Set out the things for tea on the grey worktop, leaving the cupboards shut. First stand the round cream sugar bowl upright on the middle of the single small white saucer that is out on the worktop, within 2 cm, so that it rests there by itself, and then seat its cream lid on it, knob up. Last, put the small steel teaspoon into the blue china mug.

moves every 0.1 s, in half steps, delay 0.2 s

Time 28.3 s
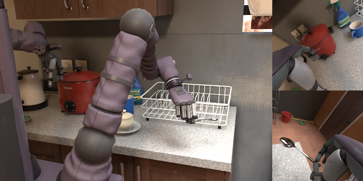C516 R544603498512598487538484409000t517531622i517550623m507536573r491534564l478533558e498509450 L404575558500600500490500401106t515518640i524398641m506398641r491468570l478468562e335511464

R440422532472458502500t500507497i501493496r500500499l500500499
R440434540474458502500
R444444542474458502500t500509496i502491495m500500499
R452458542474458502500
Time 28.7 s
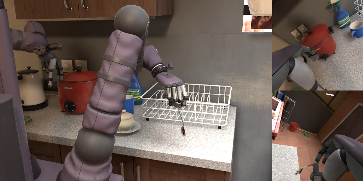C516 R534589501517596475559470425000t517531622i517550623m507536573r491534564l478533557e494508449 L404575558500600500490500401106t515518640i524398641m506398641r491468570l478468562e335511464

R458468538472458502500t500510496i502490494m500500499r500501499l500501499
R464478538472458502500i502489493m500500498r500501498
R464482538474458502500t500508497i502491495m500500496r500501497l500501498
R466484540474458502500r500501497l500501497
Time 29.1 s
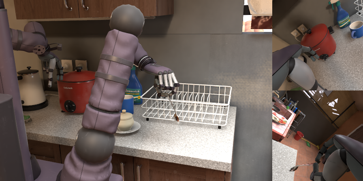C516 R527582508523591466575461447000t517531621i517550623m507536572r491534563l478533556e491508453 L404575558500600500490500401106t515518640i524398641m506398641r491468570l478468562e335511464

R464486542474458502500m500501497r500501497
R464490546474458502500i500491494m500501498l499501498
R464492548474458502500
R462496552474458502500m500501498r500501499
